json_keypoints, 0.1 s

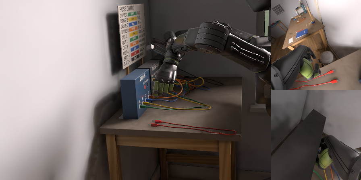R 576 -406 106, 13 4 -99, -5 -100 -4, 0, tips 16 35 106, 19 56 108, 7 45 63, -11 43 56, -22 42 51. L 468 284 138, 24 0 -97, 1 -100 0, 9, tips 18 -30 106, 18 -65 108, 7 -43 74, -10 -40 66, -22 -39 59. Base. Camera 137 1486 504, 32 -91 -26, -95 -31 -7
{"right": {"points": [559.5, -410.0, 224.8, 576.2, -395.5, 106.5, 575.2, -415.7, 105.6], "thumb": [16.1, 35.1, 105.7], "index": [18.9, 56.4, 107.8], "middle": [6.9, 44.5, 62.8], "ring": [-10.6, 43.1, 55.6], "little": [-22.1, 41.9, 51.2]}, "left": {"points": [439.0, 284.0, 254.6, 467.8, 269.2, 138.1, 467.6, 298.4, 138.0], "thumb": [17.6, -29.7, 106.3], "index": [17.5, -64.5, 107.9], "middle": [6.7, -43.4, 73.7], "ring": [-10.0, -40.5, 65.6], "little": [-21.6, -38.8, 59.3]}, "base": [0.0, 0.0, 0.000]}

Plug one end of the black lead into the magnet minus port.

{"right": {"points": [565.6, -409.0, 225.3, 582.5, -394.6, 106.9, 581.6, -414.6, 106.0], "thumb": [19.0, 48.0, 99.8], "index": [21.8, 41.3, 97.3], "middle": [6.9, 44.6, 62.8], "ring": [-10.8, 43.4, 55.1], "little": [-21.7, 41.8, 51.2]}, "left": {"points": [439.7, 284.1, 254.4, 468.2, 269.0, 137.9, 468.1, 298.6, 137.7], "thumb": [17.1, -30.1, 106.4], "index": [17.5, -64.1, 107.2], "middle": [6.6, -43.4, 73.8], "ring": [-10.0, -40.5, 65.8], "little": [-21.4, -38.8, 59.3]}}
